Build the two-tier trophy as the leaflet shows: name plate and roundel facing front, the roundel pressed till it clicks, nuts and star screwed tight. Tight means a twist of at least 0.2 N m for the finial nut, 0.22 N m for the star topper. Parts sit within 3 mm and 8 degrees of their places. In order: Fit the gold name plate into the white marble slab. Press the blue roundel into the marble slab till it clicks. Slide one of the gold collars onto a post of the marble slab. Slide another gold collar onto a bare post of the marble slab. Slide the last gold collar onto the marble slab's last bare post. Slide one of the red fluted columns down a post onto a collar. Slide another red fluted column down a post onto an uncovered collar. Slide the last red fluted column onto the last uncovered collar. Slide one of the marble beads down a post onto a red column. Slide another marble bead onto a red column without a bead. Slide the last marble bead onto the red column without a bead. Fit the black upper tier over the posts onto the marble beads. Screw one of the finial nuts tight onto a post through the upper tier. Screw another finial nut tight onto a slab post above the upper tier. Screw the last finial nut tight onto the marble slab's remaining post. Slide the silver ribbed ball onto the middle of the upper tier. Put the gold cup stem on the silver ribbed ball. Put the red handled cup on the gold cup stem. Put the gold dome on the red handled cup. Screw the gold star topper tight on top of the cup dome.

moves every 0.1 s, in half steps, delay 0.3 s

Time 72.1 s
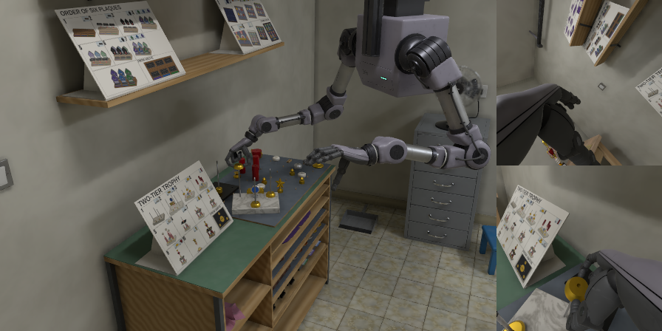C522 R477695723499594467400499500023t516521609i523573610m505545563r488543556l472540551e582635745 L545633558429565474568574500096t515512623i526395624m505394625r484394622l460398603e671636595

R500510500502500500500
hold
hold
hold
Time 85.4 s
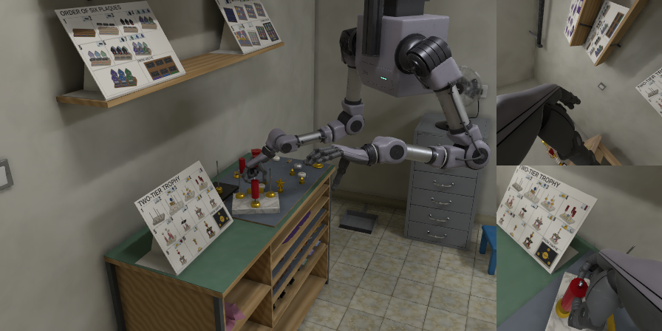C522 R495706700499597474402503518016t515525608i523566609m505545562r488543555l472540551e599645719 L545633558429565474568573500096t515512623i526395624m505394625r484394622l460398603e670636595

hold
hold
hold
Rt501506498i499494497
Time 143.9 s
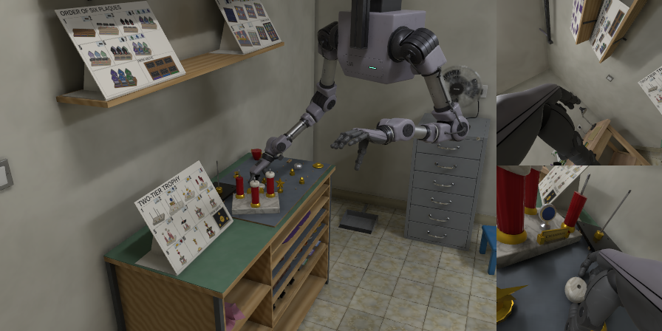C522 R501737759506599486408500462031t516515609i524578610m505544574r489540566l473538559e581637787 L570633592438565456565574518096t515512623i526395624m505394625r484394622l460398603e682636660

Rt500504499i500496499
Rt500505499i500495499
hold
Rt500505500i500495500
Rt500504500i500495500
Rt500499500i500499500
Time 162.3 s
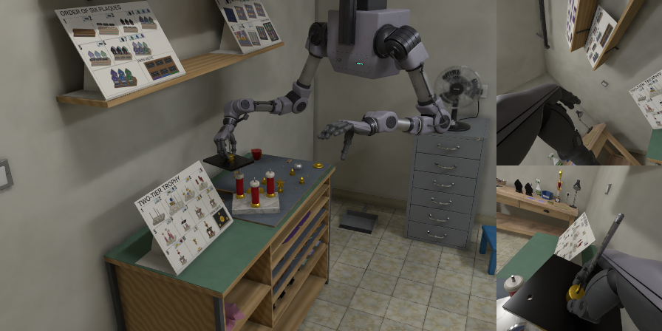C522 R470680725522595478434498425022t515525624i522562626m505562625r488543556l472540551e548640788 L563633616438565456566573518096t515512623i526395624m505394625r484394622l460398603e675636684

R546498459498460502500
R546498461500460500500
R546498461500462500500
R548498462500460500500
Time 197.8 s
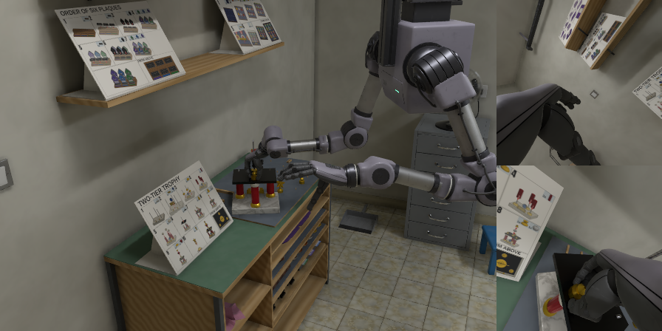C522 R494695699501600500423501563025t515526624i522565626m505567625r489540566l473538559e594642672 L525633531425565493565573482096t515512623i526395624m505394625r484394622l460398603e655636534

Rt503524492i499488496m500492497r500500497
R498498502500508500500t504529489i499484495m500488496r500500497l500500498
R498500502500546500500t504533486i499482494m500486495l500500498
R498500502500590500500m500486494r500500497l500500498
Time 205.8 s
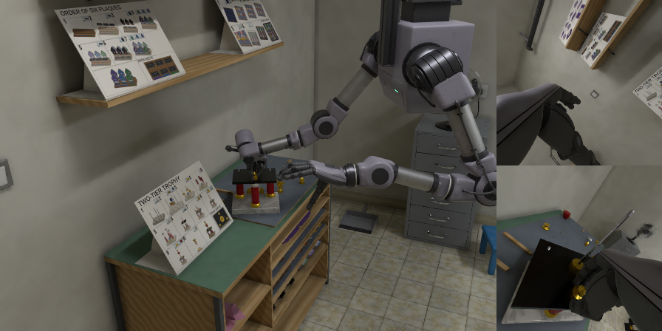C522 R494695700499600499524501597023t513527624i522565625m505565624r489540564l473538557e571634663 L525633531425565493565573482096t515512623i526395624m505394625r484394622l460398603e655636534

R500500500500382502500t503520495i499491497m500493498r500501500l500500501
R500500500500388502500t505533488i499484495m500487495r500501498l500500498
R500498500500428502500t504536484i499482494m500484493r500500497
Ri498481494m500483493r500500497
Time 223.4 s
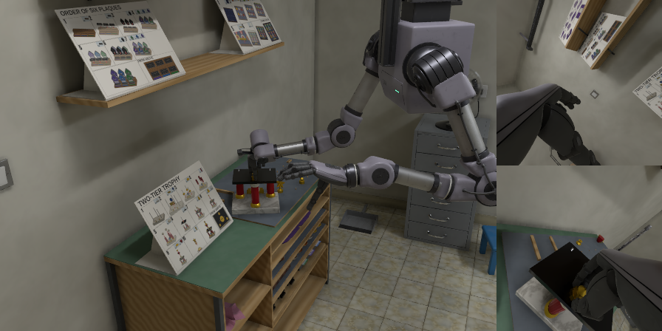C522 R494695699499600499485501599018t509529624i522561625m505563625r489540561l473538555e579638664 L524633531425565493565574482096t515512623i526395624m505394625r484394622l460398603e655636534

R504500501500514500500t512530488r500501498l500501498
Ri499488495m500485493r500501499
hold
Rt509531488i499486495m500485493r500501499l500501499
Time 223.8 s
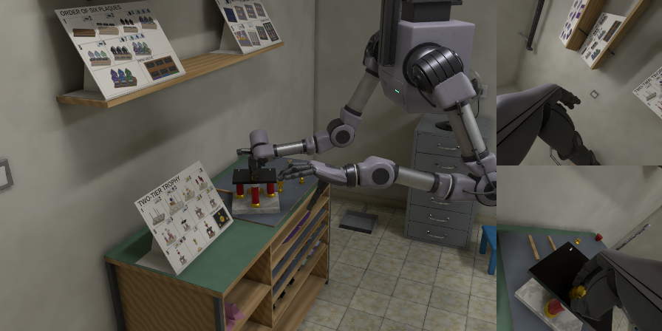C522 R494695699499600499491501600018t511529624i522561625m505563625r488541557l473539552e578637663 L524633531425565493565574482096t515512623i526395624m505394625r484394622l460398603e655636534

Rt509532487i499485495m500484493r500501499
Rt505517495i499492498m500491497
Rt499500500i500500499m500499500r500499501l500499501
Rt500499500i500501500m500501500r500499501
R502500500
Rt501500500i500501500m500501500
Ri500501500m500501500
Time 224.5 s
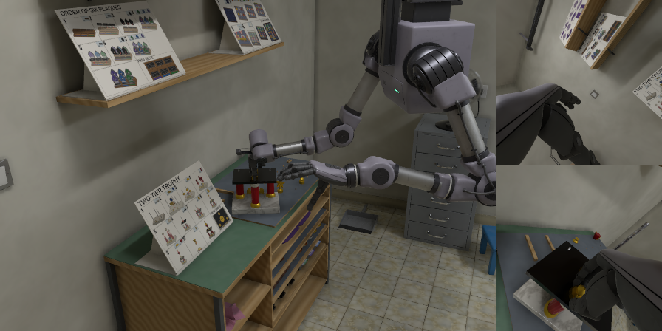C522 R494695699499600499492501600021t513527625i522563625m505564626r488542556l472539551e577637663 L524633531425565493565574482096t515512623i526395624m505394625r484394622l460398603e655636534

Rt501496499i500505499m500505499
Rt501495499i501507499m500506499r500499504l500499504
Rt501496500i501506500r500499505l500499505
Rt501499500i500503500m500502500r500499506l500499505
Ri500500501r500500505l500500504
Rt500502500r500500504l500500503
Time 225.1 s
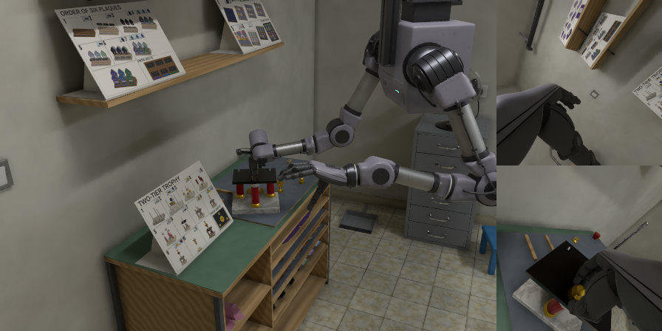C522 R494695699499600499492501600030t514523624i522568625m505569625r488541558l473539552e578637663 L525633531425565493565573482096t515512623i526395624m505394625r484394622l460398603e655636534

hold
Rm500501501
Rm500502501
R500490502
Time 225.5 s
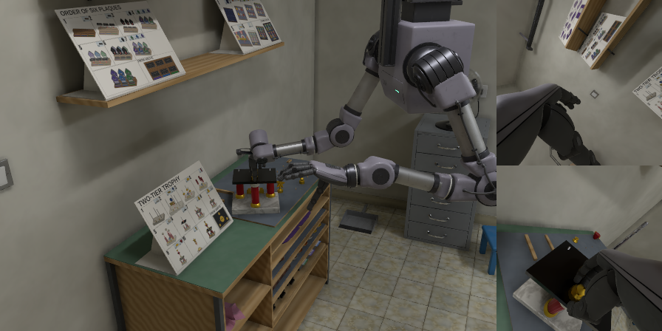C522 R494695699499600499492501600033t515522624i523571625m505570625r489540565l473538558e578637663 L525633531425565493565573482096t515512623i526395624m505394625r484394622l460398603e655636534

R500476502
R506456501t500498500i500502500m500503500
R518438502m500504500
R541440507
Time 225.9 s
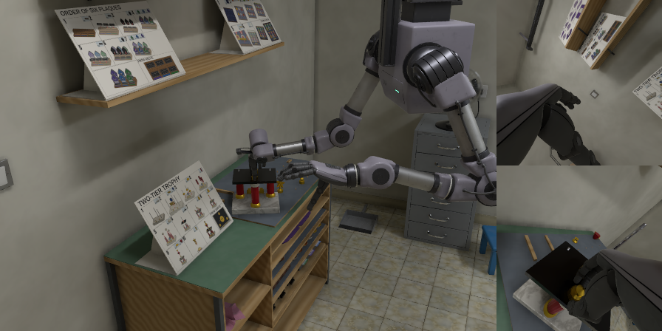C522 R494693699499600499492501600032t515523624i523570626m505570626r489540566l473538559e578637663 L525633531425565493565573482096t515512623i526395624m505394625r484394622l460398603e655636534

R566458515500498498500m500501500
R578484528m500499500
R568504544500498498500
R548514548
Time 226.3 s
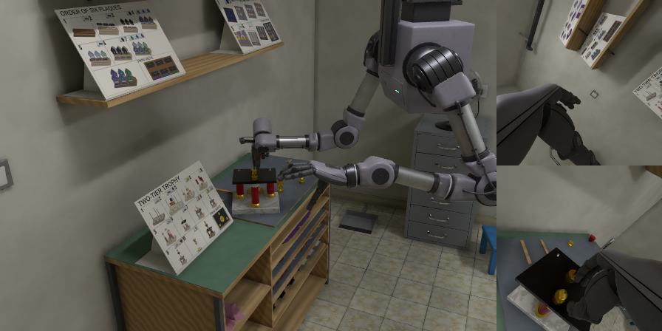C522 R500682700499600499492501600037t515522624i523572626m505574626r489540566l473538559e582639664 L524633531425565493565574482096t515512623i526395624m505394625r484394622l460398603e655636534

R531512536m500499500
R518508521
R506504508
hold
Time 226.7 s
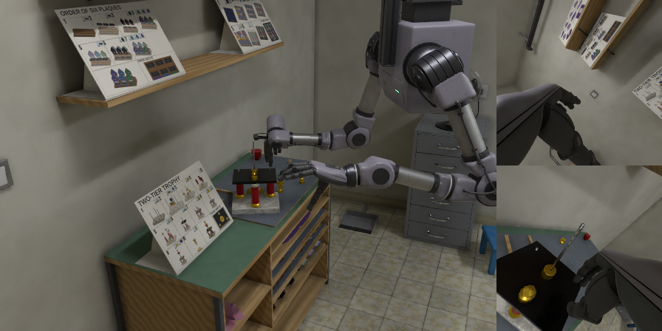C522 R513683710499600500491500600036t515522624i523572626m505573626r489540566l473538559e597643673 L525633531425565493565573482096t515512623i526395624m505394625r484394622l460398603e655636534

hold
hold
hold
B499499500
B496495503
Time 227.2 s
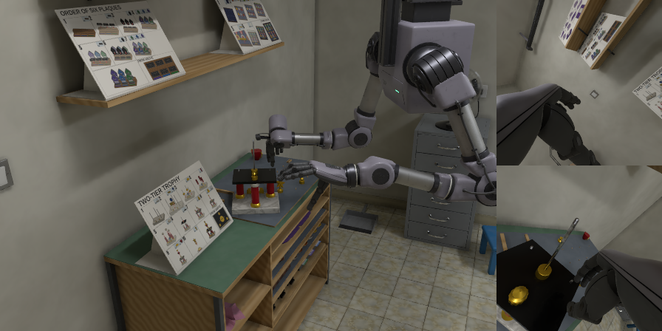C522 R514683711500600500491500600036t515522624i523572626m505572626r489540566l473538559e597643674 L525633531425565493565573482096t515512623i526395624m505394625r484394622l460398603e655636534

B490486509
B482475517
R503500505 B475465523
B470457528
B465451532
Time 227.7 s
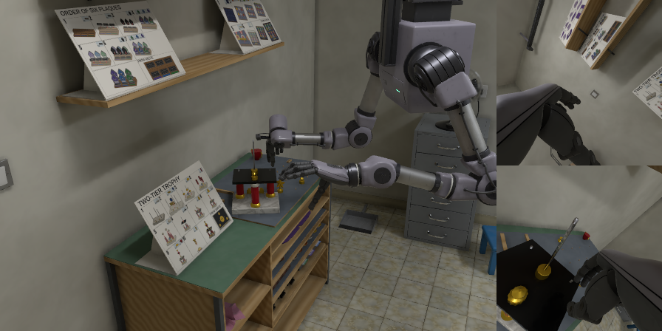C522 R514683712500600500489500599036t515522624i523572626m505572626r489540566l473538559e599643679 L528633533425565492566574483096t515512623i526395624m505394625r484394622l460398603e660636540

B462447535
B461446536
B461445536
B463447535
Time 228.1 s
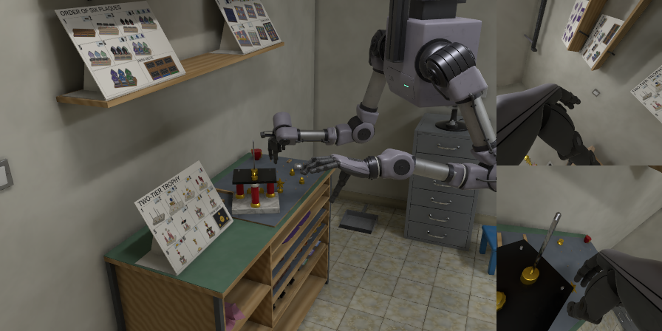C522 R517683720500600500482500598036t515522624i523572626m505572626r489540566l473538559e604643691 L544633542426565487567574488096t515512623i526395624m505394625r484394622l460398603e674636556

B466451532
B470458528
B475466523
B482475517
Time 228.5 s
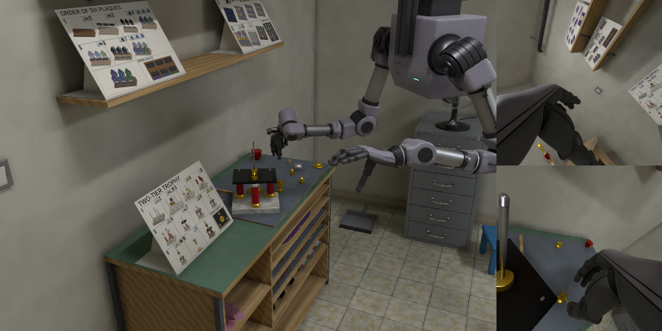C522 R521683732500600500472500596036t515522624i523572626m505572626r489540566l473538559e610643712 L566633557427565479568573495096t515512623i526395624m505394625r484394622l460398603e693636585

B490485510
hold
hold
hold
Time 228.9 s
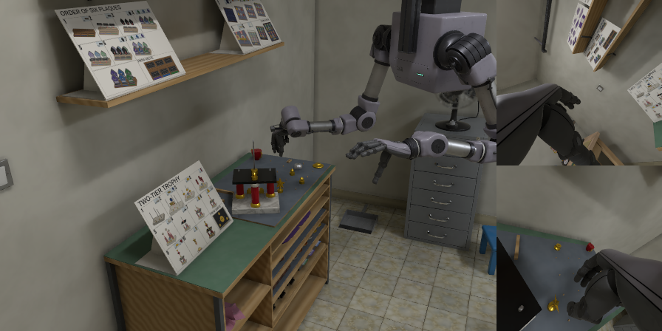C522 R523683740500600500465500594036t515522624i523572626m505572626r489540566l473538559e613643727 L580633570429565474568573500096t515512623i526395624m505394625r484394622l460398603e705636607

hold
hold
hold
R510510509
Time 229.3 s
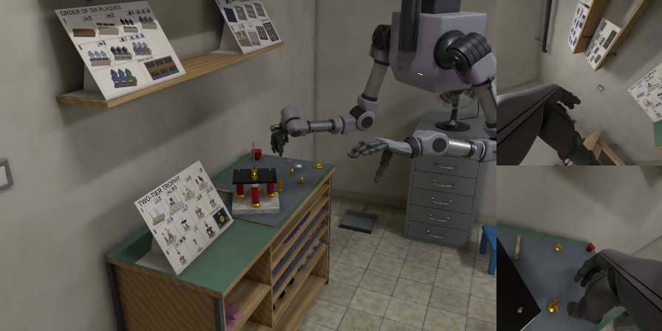C522 R522683740500600499465500594036t515522624i523572626m505572626r489540566l473538559e613643727 L580633569429565474568574500096t515512623i526395624m505394625r484394622l460398603e705636607

R520524519
R536542533500498500500
R545554543
R554560551
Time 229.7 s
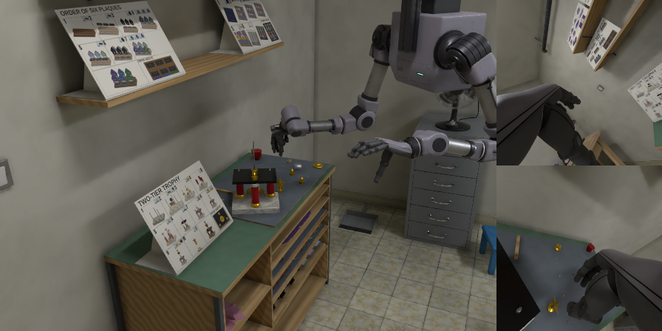C522 R523684740500600500465500594036t515522624i523572626m505572626r489540566l473538559e613643727 L580633570429565474568574500096t515512623i526395624m505394625r484394622l460398603e705636607

R556564552500498500500
R557566554
R557566554500498500500
R555566554
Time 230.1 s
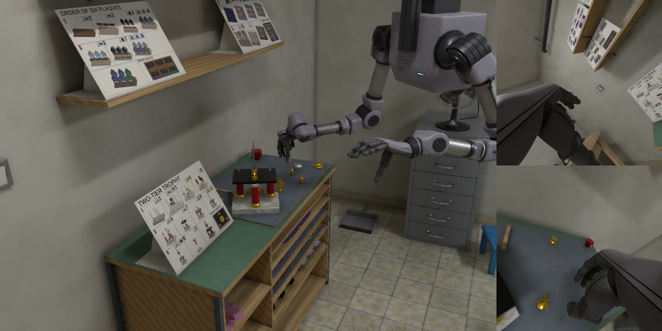C522 R531694749500600500464500593036t515522624i523572626m505572626r489540566l473538559e622643735 L580633570429565474568573500096t515512623i526395624m505394625r484394622l460398603e705636607

R556566552500498500500
R552562549
R547556544
R529544527
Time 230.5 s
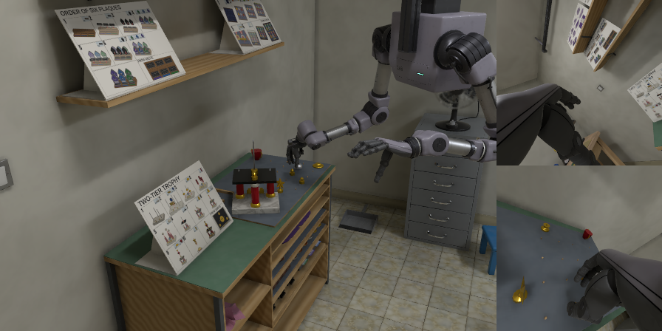C522 R543708760500600500463500593036t515522624i523572626m505572626r489540566l473538559e633642744 L580633570429565474568573500096t515512623i526395624m505394625r484394622l460398603e705636607

R512534511
R502518500
hold
hold
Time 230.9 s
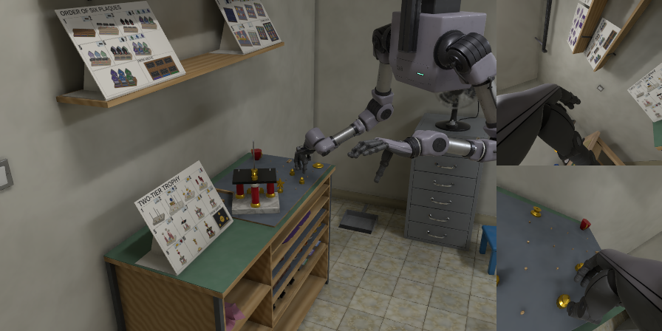C522 R552720769500600500462500593036t515522624i523572626m505572626r489540566l473538559e638640749 L580633570429565474568573500096t515512623i526395624m505394625r484394622l460398603e705636607

hold
R500500500500498500500
hold
R500508500
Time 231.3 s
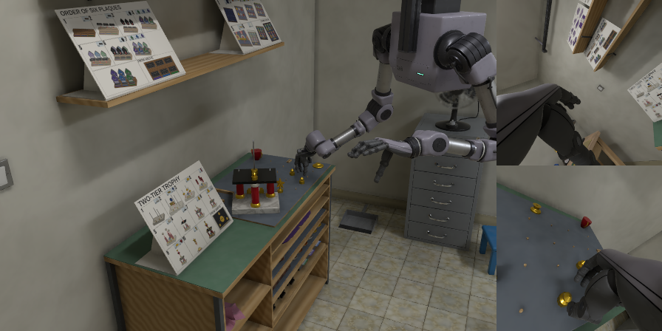C522 R553722769500600499462500593036t515522624i523572626m505572626r489540566l473538559e637640748 L580633570429565474568573500096t515512623i526395624m505394625r484394622l460398603e705636607

R498524500
R498538500
R500546500
R500544500
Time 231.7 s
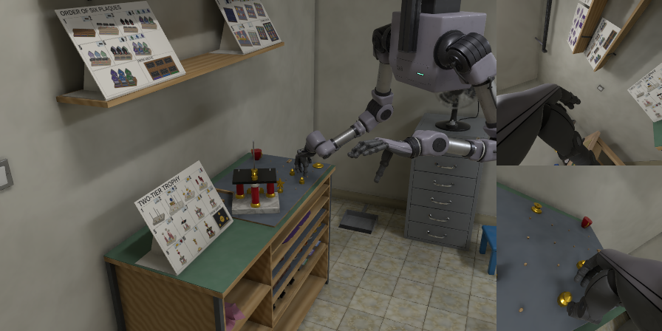C522 R552724769500600500461500592036t515522624i523572626m505572626r489540566l473538559e637641747 L580633570429565474568573500096t515512623i526395624m505394625r484394622l460398603e705636607

R502534498
R500520498
hold
hold
